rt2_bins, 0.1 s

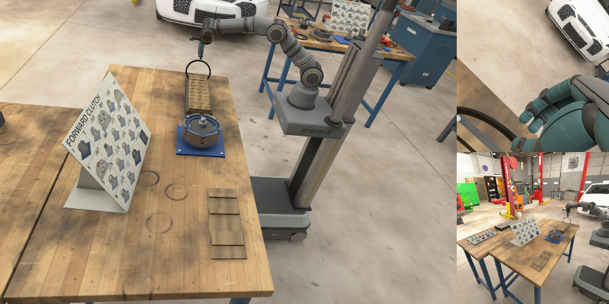R 573 -250 1024, 1 0 -100, 0 -100 0, 15, tips 12 26 104, 20 53 105, 5 53 105. Base. Camera 687 1273 1660, -19 -75 -63, -98 10 17

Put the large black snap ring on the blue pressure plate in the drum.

0 129 129 124 128 128 128 208 128 128 128 128 129 128 128 128 128 128 128 128
